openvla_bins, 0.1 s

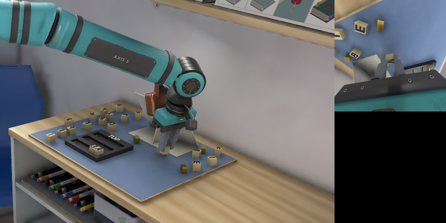R -2 94 1545, -23 81 53, -78 17 -61, 21. Camera 1490, 7 -93 -36

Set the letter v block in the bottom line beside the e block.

122 122 127 121 148 137 0
